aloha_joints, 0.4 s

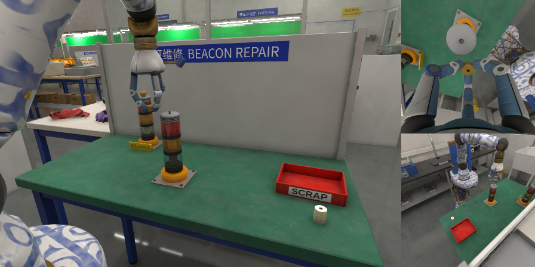R joints 29 29 60 86 -26 79 -152, 514 101 241, 0 -1 -100, -100 -9 0, 21, tips 0 -18 146, 16 9 146, -16 9 146. Torso joints 477. Base. Camera 18 -374 389, 80 51 -33, 53 -85 -3
[0.505, 0.513, 1.049, 1.508, -0.452, 1.386, -2.658, 0.14, 0.000, -0.018, 0.146, 0.016, 0.009, 0.146, -0.016, 0.009, 0.146, 0.477, 0.000, 0.000, 0.000]

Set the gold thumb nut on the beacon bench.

[0.459, 0.436, 0.994, 1.683, -0.387, 1.242, -2.295, 0.04, 0.000, -0.005, 0.140, 0.001, -0.001, 0.137, 0.000, 0.000, 0.138, 0.477, 0.000, 0.000, 0.000]
